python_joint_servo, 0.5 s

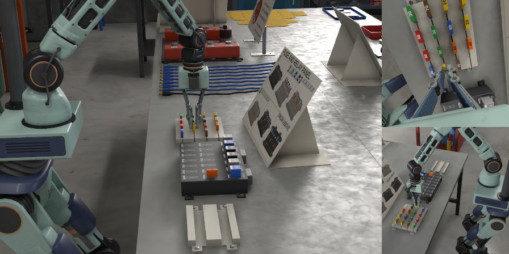R joints -13 38 21 105 -20 41 -44, 448 239 868, -1 -1 -100, 100 0 -1, 8. Torso joints 352. Base. Camera 387 -1618 1558, 2 93 -36, 100 -4 -3
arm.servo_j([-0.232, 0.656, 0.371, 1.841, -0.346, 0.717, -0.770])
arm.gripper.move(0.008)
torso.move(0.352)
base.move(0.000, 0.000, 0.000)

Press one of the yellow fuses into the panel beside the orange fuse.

arm.servo_j([-0.164, 0.502, 0.335, 1.866, -0.221, 0.822, -0.621])
arm.gripper.move(0.000)
